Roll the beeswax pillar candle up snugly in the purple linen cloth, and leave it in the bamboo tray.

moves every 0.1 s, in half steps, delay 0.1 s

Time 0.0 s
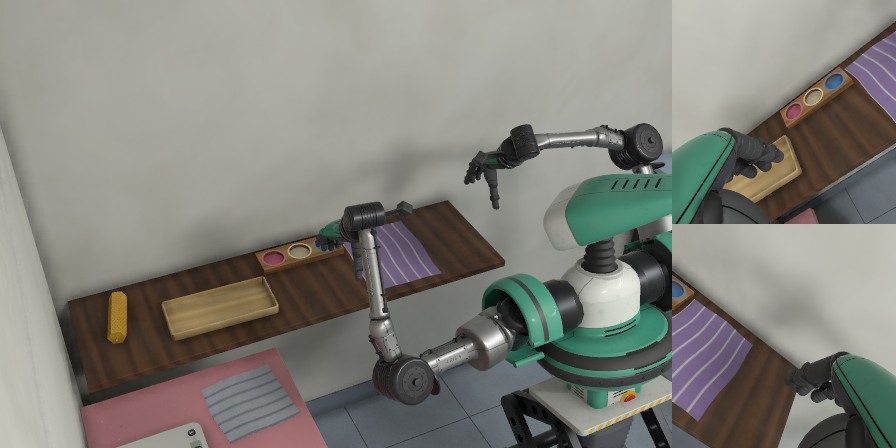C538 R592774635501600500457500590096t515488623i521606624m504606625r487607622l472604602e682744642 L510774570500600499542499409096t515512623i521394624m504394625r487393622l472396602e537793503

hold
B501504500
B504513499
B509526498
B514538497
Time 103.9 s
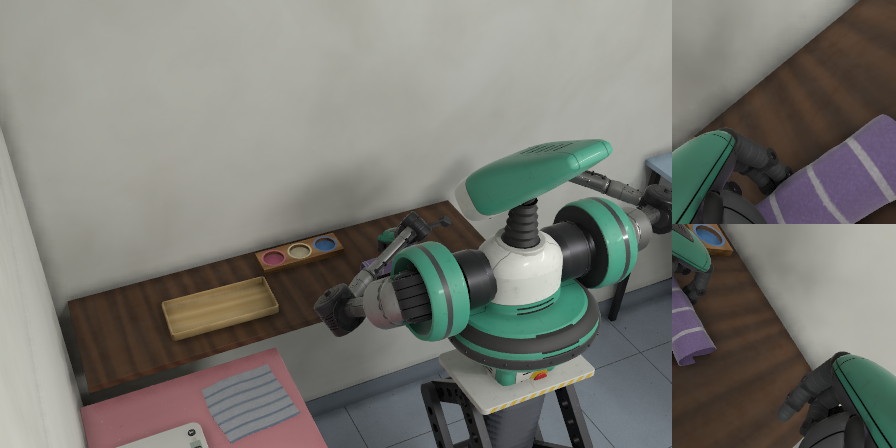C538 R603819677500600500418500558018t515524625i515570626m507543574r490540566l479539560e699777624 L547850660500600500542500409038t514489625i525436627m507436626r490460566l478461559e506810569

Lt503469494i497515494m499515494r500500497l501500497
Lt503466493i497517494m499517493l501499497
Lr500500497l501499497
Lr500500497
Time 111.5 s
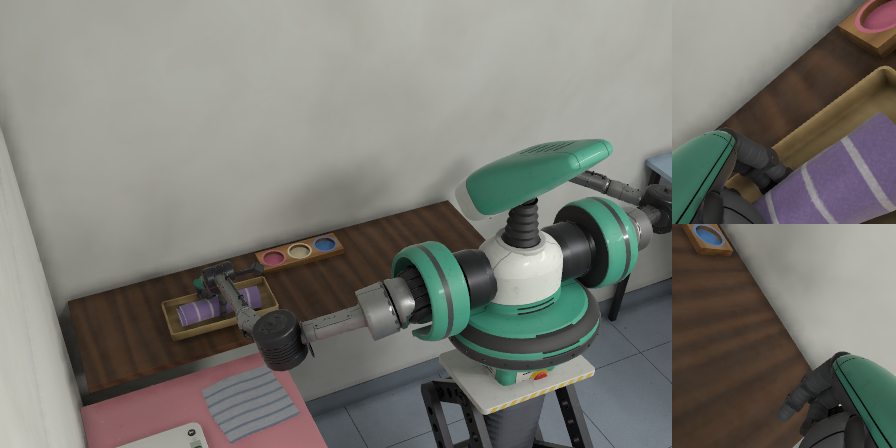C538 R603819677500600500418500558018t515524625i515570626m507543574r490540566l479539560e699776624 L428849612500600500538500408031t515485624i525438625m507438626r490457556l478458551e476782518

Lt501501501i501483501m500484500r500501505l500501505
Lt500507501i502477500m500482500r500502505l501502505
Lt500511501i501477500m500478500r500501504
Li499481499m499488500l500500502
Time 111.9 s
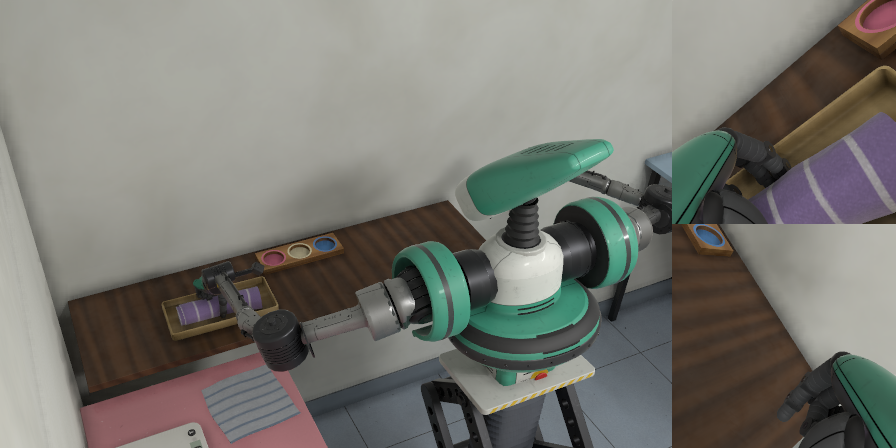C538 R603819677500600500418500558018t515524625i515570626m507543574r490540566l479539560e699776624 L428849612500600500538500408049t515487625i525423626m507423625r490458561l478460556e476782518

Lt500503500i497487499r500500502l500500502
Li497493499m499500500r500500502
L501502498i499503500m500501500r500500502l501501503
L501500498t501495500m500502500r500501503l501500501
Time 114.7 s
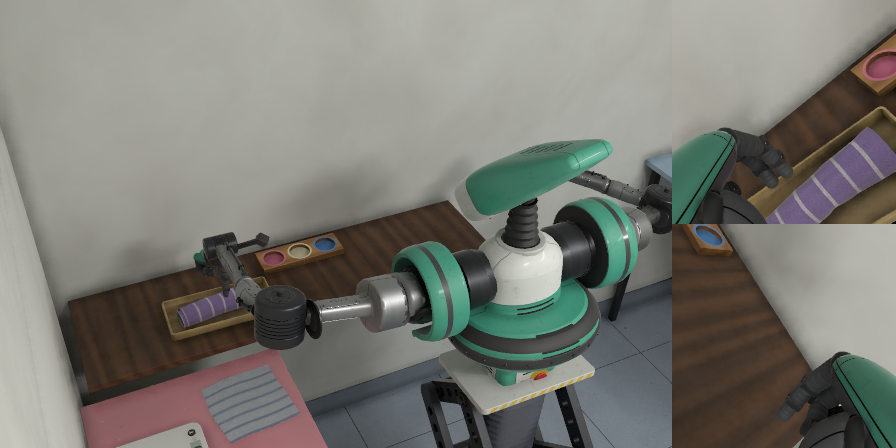C538 R603819677500600500418500558018t515524625i515570626m507543574r490540566l479539560e699777624 L434817600500600499538499408062t515492624i524415625m506415625r490460566l479461559e478752503

hold
hold
hold
hold
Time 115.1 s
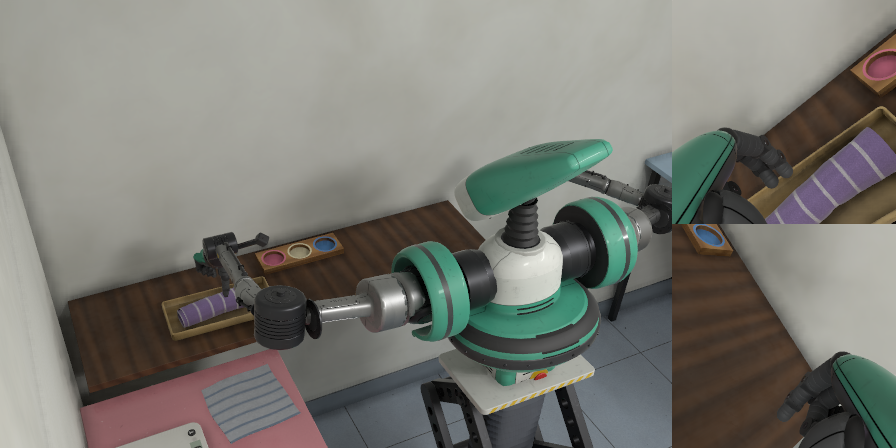C538 R603819677500600500418500558018t515524625i515570626m507543574r490540566l479539560e699777624 L434817600500600499538499408062t515492624i524415625m506415625r490460566l479461559e478752503

done
